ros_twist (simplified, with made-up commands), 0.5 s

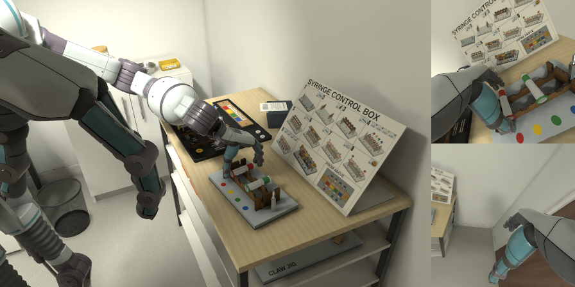R 591 -364 534, 0 0 -100, 100 0 0, 119, tips 21 -14 152, 30 130 154, 6 130 155. L 685 293 61, 2 2 -100, -80 -61 -3, 100, tips 22 2 153, 34 -118 154, 9 -118 154. Base. Camera 769 -581 729, -16 82 -54, 99 15 -7

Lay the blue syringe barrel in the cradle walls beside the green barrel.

right_twist: {linear: {x: 0.000, y: 0.000, z: 0.000}, angular: {x: 0.00, y: 0.00, z: 0.00}}
right_gripper: {position: 0.119}
right_thumb: {thumb_x: 0.000, thumb_y: 0.000, thumb_z: 0.000}
right_index: {index_x: 0.000, index_y: 0.000, index_z: 0.000}
right_middle: {middle_x: 0.000, middle_y: 0.000, middle_z: 0.000}
left_twist: {linear: {x: -0.003, y: 0.009, z: 0.104}, angular: {x: 0.00, y: 0.00, z: 0.00}}
left_gripper: {position: 0.093}
left_thumb: {thumb_x: 0.000, thumb_y: -0.008, thumb_z: 0.000}
left_index: {index_x: 0.000, index_y: 0.006, index_z: 0.000}
left_middle: {middle_x: 0.000, middle_y: 0.006, middle_z: 0.000}
cmd_vel: {linear: {x: 0.000, y: 0.000}, angular: {z: 0.000}}
